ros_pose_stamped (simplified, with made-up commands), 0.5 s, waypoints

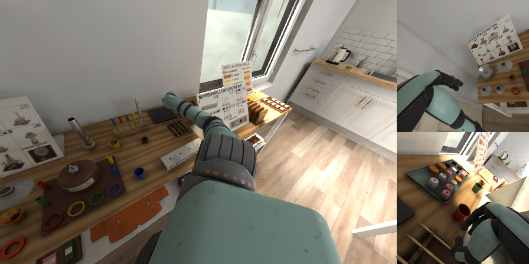R 327 -732 72, 10 -7 -99, -57 -82 0, 7, tips 14 25 90, 15 52 91, 5 37 62. L 414 144 519, 0 0 -100, -100 0 0, 81, tips 13 10 103, 18 -89 104, 3 -90 105. Base. Head -73 42. Camera 69 -81 618, 15 -71 -69, -95 -30 10
right_pose: {position: {x: 0.3269, y: -0.7320, z: 0.0721}, orientation: {x: 0.953, y: -0.297, z: 0.060, w: 0.018}}
right_gripper: {position: 0.0065}
right_thumb: {thumb_x: 0.0143, thumb_y: 0.0251, thumb_z: 0.0900}
right_index: {index_x: 0.0149, index_y: 0.0516, index_z: 0.0912}
right_middle: {middle_x: 0.0053, middle_y: 0.0367, middle_z: 0.0619}
left_pose: {position: {x: 0.4143, y: 0.1445, z: 0.5190}, orientation: {x: -0.708, y: 0.707, z: 0.000, w: 0.001}}
left_gripper: {position: 0.0806}
left_thumb: {thumb_x: 0.0127, thumb_y: 0.0103, thumb_z: 0.1033}
left_index: {index_x: 0.0178, index_y: -0.0891, index_z: 0.1043}
left_middle: {middle_x: 0.0035, middle_y: -0.0895, middle_z: 0.1052}
base: {forward: 0.0000, left: 0.0000, turn_left: 0.000}
head: {pan: -1.268, tilt: 0.737}

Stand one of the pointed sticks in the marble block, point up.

right_pose: {position: {x: 0.3258, y: -0.7318, z: 0.0157}, orientation: {x: 0.953, y: -0.297, z: 0.061, w: 0.018}}
right_gripper: {position: 0.0059}
right_thumb: {thumb_x: 0.0143, thumb_y: 0.0256, thumb_z: 0.0893}
right_index: {index_x: 0.0149, index_y: 0.0526, index_z: 0.0912}
right_middle: {middle_x: 0.0053, middle_y: 0.0360, middle_z: 0.0624}
left_pose: {position: {x: 0.4143, y: 0.1446, z: 0.5189}, orientation: {x: -0.708, y: 0.707, z: 0.000, w: 0.001}}
